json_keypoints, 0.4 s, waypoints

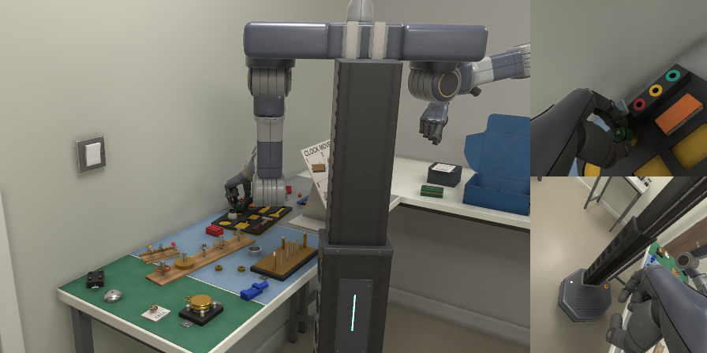R 346 -327 301, 0 0 -100, -88 47 0, 8, tips 17 31 107, 18 63 108, 6 43 74, -10 41 66, -22 39 60. L 453 312 44, 0 0 -100, -55 -84 1, 17, tips 15 -30 124, 24 -62 125, 6 -62 125, -10 -43 56, -22 -42 51. Base. Camera -1199 204 666, 95 1 -30, 2 -100 2
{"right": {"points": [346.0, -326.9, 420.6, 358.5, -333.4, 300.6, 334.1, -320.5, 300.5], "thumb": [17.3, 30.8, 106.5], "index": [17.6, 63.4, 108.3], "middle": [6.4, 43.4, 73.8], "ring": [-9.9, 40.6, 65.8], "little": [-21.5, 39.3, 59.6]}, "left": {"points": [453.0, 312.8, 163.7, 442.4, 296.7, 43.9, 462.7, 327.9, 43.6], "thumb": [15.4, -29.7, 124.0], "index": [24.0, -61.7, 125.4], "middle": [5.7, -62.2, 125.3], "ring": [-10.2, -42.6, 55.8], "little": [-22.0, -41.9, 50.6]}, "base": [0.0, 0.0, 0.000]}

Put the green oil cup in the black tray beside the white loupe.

{"right": {"points": [345.3, -327.5, 420.7, 358.1, -333.3, 300.7, 333.6, -320.3, 300.7], "thumb": [17.3, 30.7, 106.6], "index": [17.2, 63.2, 108.2], "middle": [6.3, 43.5, 74.0], "little": [-21.3, 39.3, 59.7]}, "left": {"points": [453.0, 312.8, 155.7, 446.1, 302.8, 35.8, 459.0, 321.9, 35.7], "thumb": [16.3, -43.5, 120.1], "index": [22.8, -54.9, 123.4], "middle": [6.3, -56.4, 123.3], "ring": [-10.3, -42.8, 55.6], "little": [-21.6, -41.9, 50.5]}, "base": [0.1, 0.0, -0.001]}
